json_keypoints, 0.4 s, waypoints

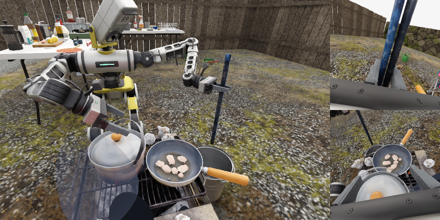R 575 60 713, -4 79 -62, 100 9 4, 110. L 440 543 737, 78 63 0, 63 -78 0, 23. Camera 1052 80 1031, -83 22 -50, 25 97 2
{"right": {"points": [579.9, -33.9, 787.2, 510.2, 54.7, 710.3, 639.6, 66.0, 716.0]}, "left": {"points": [346.9, 467.4, 737.0, 453.5, 526.4, 737.3, 426.6, 559.6, 737.2]}}

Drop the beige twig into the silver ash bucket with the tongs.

{"right": {"points": [579.9, -34.1, 787.2, 510.2, 54.5, 710.3, 639.6, 65.8, 715.9]}, "left": {"points": [345.0, 469.8, 617.4, 449.7, 531.4, 616.9, 425.6, 560.7, 616.8]}}
